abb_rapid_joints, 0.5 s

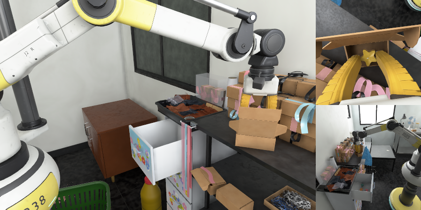R joints -27 61 109 0 90 118, 704 339 301, 0 0 -100, -100 3 0, 37. Torso joints 129. Camera 592 -315 606, -28 90 -33, 96 28 -5
MoveAbsJ [-26.6,61.4,109.4,0.3,90.1,118.2], vmax, fine, tool0;
g_MoveTo 36.8;
Set_torso [128.8];

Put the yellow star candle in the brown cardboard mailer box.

MoveAbsJ [-26.7,64.1,112.9,0.2,90.3,118.8], vmax, fine, tool0;
g_MoveTo 46.8;
